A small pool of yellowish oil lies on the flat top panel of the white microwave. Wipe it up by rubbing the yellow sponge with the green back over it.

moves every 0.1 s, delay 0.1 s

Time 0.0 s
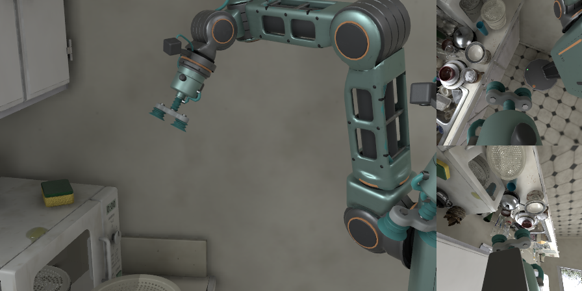C516 R477556481455587479585535461040e558513451 L551561376474590534596525510040e629528324

hold
R495503504502497501500
R488506511505493504500 L500500500
R481510520509489507500
R474515527512485508500
R469518530515482509500
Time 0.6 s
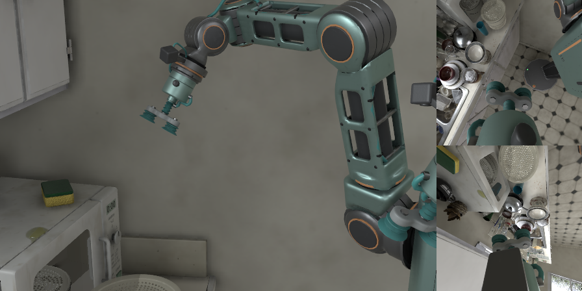C516 R469561489451585482587546481040e550514454 L551561376474590535596525510040e629528323

R467518532518482510500e465512505
R467518532520482510500e464514504
R467519531521482509500e465515506
R467519531521483508500e466517507
R467519532522484508500e466519508
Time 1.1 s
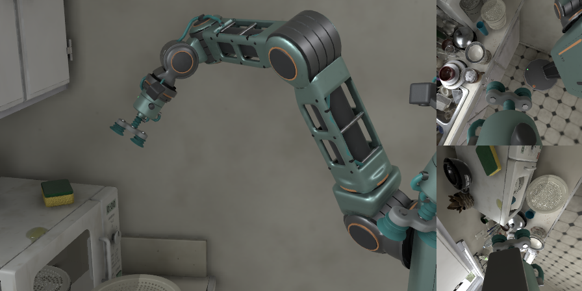C516 R453570505442581493578557526040e535520458 L551561376474590535596525510040e629528323

R466520532522484506500e467521507
R465520531523485505500e467523508
R465521530523486504500e468526507
R465522529524487503500
R464522528524488501500
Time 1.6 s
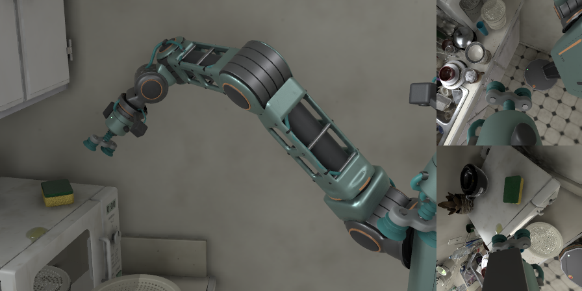C516 R434582523436576509559542569040e516532463 L551561376474590535596525510040e629528323

R464523527523488499500
R465523525521489497500
R467523522518490497500
R473519516515492498500
R480514510511494499500
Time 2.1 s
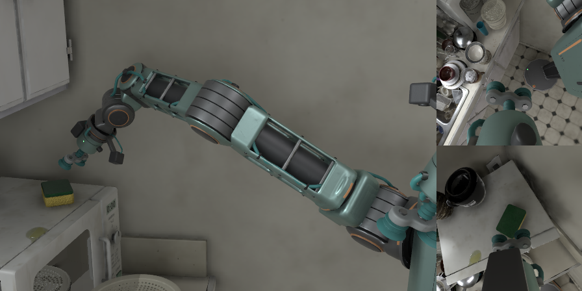C516 R414596538436572525541505591040e500552472 L551561377474590534596524510040e629528323

R488508504507496500500
R496503501503499500500
hold
hold
R499500500
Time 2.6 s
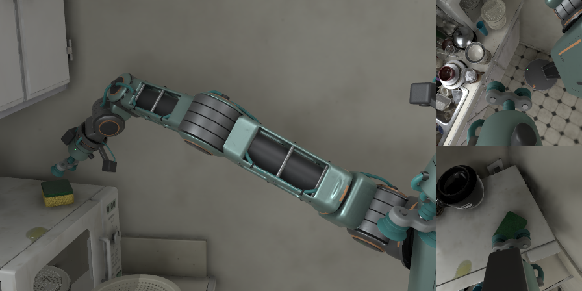C516 R411598539435571527538499592040e498555474 L551561376474590535596524510040e629528323

R493502502
R486505504500500501500
R482510506
R483515505
R489520503500500501500
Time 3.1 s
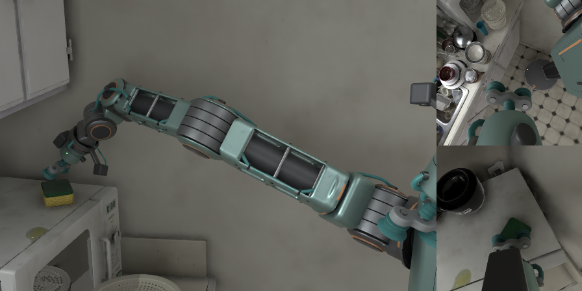C516 R404602541435571527538500592040e496560480 L551561376474590535596524510040e629528323

R495522501e493515498
R499517499e494512495
R501510499
R501505500
hold
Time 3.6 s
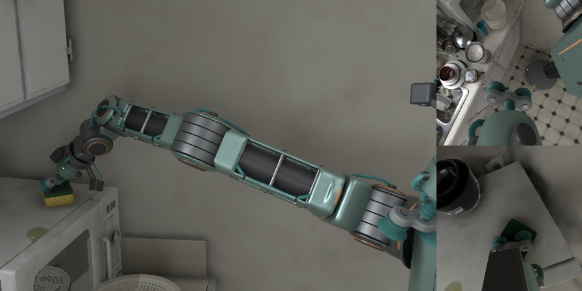C516 R402610541434570527538500592040e494564479 L551561376474590535596525510040e629528323

hold
hold
R503502491500499500500
R507501480
R510501468499498499500
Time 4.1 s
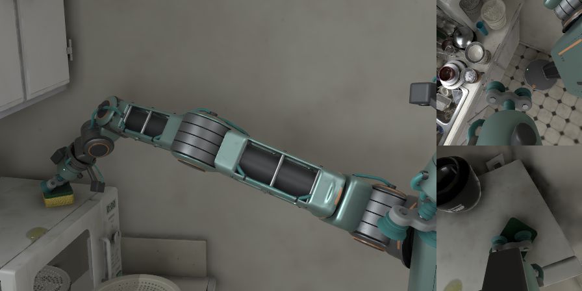C516 R403610539434570527538500593040e494564477 L551561377474590534596524510040e629528323

R512501459499497498500
R512501454499496498500
R510501454500496499500e507497459
R506501454500496499500e508500461
R503502453500495499500e508499466
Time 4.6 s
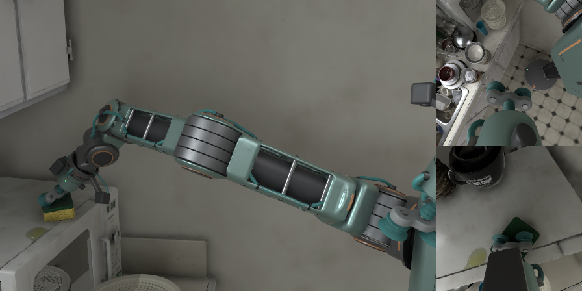C516 R409610517434571522532500595040e496560457 L551561376474590535596524510040e629528324

R499501453499495499500e508499470
R495501453499496499500
R491501453500496500500
R488501454500495500500
R486501463500496500500
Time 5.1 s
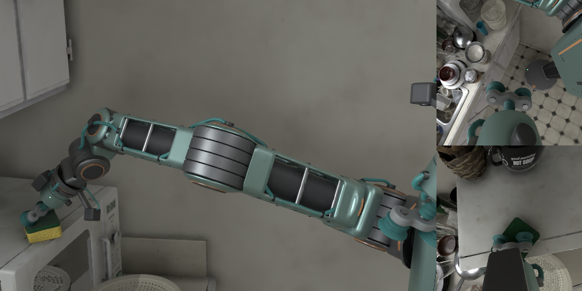C516 R406610489432572515523500597040e501561438 L551561376474590535596525510040e629528323

R485501477500497500500
R488501498500499501500
R493501518500502501500
R501501534500504500500e493501517
R508502543500504500500e493500519
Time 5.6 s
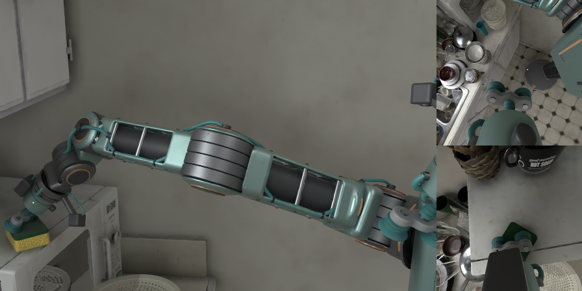C516 R402610491432571516523500597040e499562442 L551561376474590535596525510040e629528323

R514502537499503500500e497498513
R516502525499502499500
R512501503 L500500500
R506501482500499500500
R498501466500497500500
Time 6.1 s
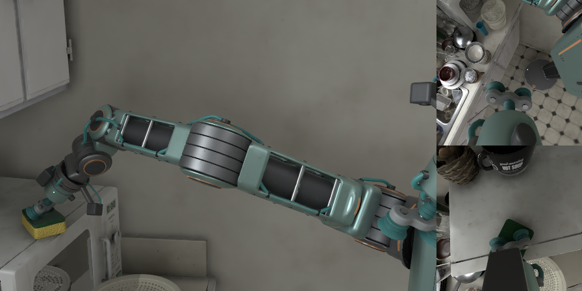C516 R408610498433572517526501597040e500560443 L551561377474590534596525510040e629528324

R491501457500496500500
R486501463500496500500
R484501476500497500500 L499500500
R487501499500500500500
R493502519500502500500e492506512
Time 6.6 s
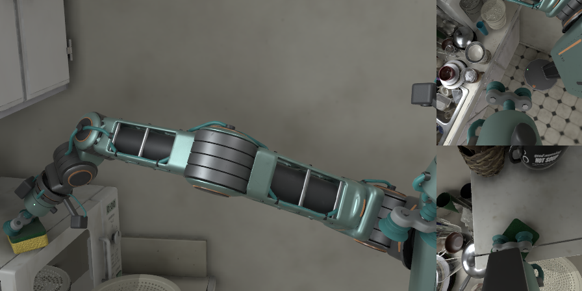C516 R402610483432572514520500598040e501561438 L551561376474590535596525510040e629528324

R501502534500503501500
R508501544500504500500
R510502548500505500500
R509502549500505500500
R505502549500505500500
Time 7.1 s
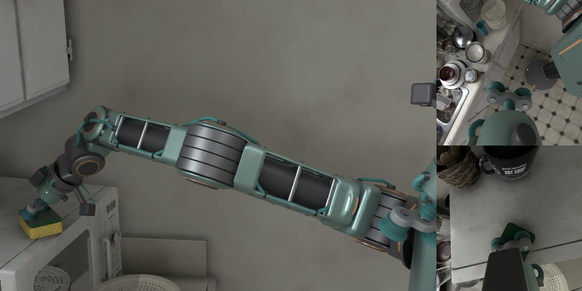C516 R405610506433572520528500596040e497561450 L551561376474590535596525510040e629528324

R501502549500504501500
R498502549500504501500
R497502548500505501500
R495502548500504501500e494509539
R494502546500504501500
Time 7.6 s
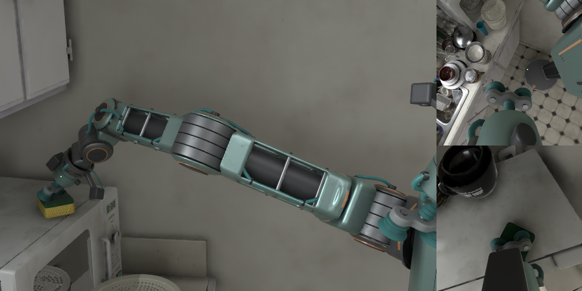C516 R404610529434571525535500594040e495561465 L551561376474590535596525510040e629528323

R494503537
R496502525500502501500
R498502513
hold
hold
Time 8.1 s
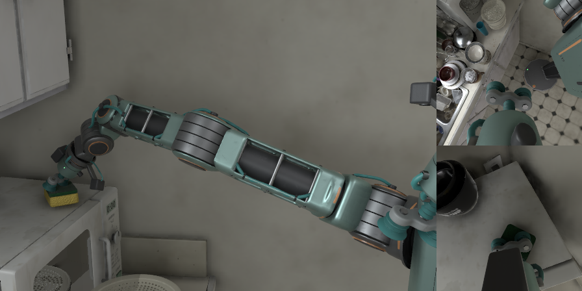C516 R402610543434570527539501592040e494565481 L551561376474590535596525510040e629528323

hold
hold
R500493503
R503482501
R512472496
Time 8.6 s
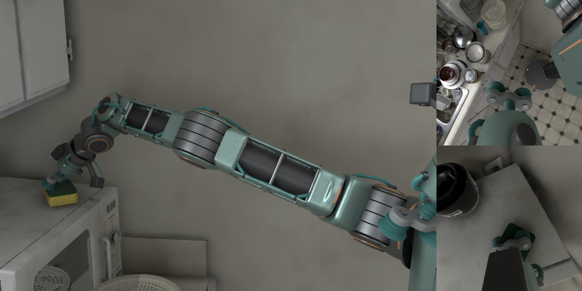C516 R403607543434570527539500592040e494564481 L551561376474590535596524510040e629528323

R523465491
R534468486
R541476483e512479462
R543483482
R541488483
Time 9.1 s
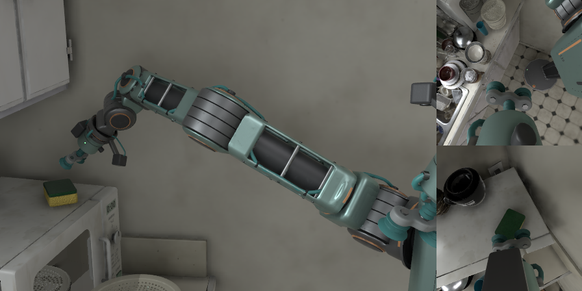C516 R421591535434570527539501592040e501550464 L551561376474590535596524510040e629528324

R534492487
R525496490
R514498495
hold
hold
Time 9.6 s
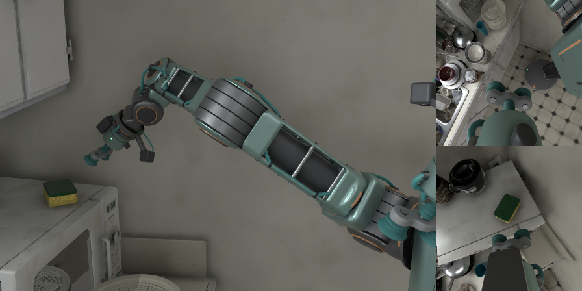C516 R433589530434570527539501592040e505546455 L551561376474590535596524510040e629528324

hold
hold
hold
R501499499
hold
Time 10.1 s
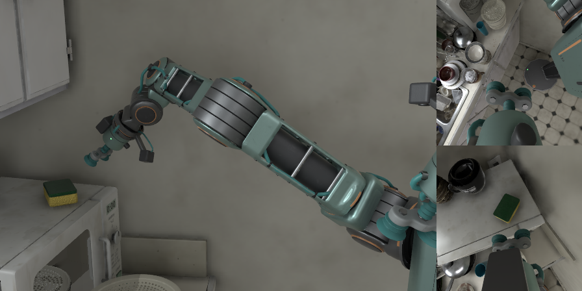C516 R432589531434570527539501592040e505546455 L551561376474590535596524510040e629528324

hold
hold
hold
hold
R501499500
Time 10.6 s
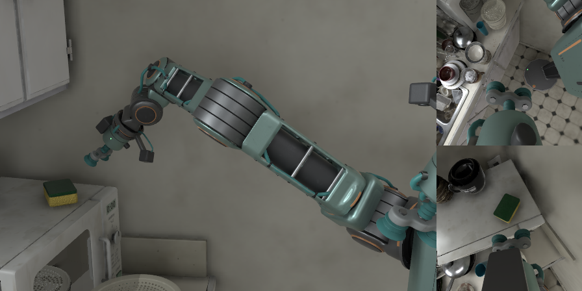C516 R432589531434570527539501592040e505546455 L551561376474590535596524510040e629528324

hold
hold
hold
hold
hold
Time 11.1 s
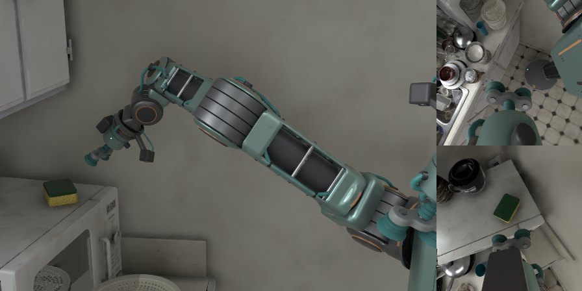C516 R433589531434570527539501592040e505546455 L551561376474590535596524510040e629528324

hold
hold
hold
hold
hold
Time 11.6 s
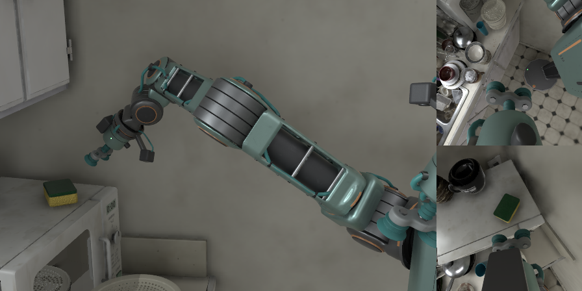C516 R433589531434570527539501592040e505546455 L551561376474590535596524510040e629528324

done
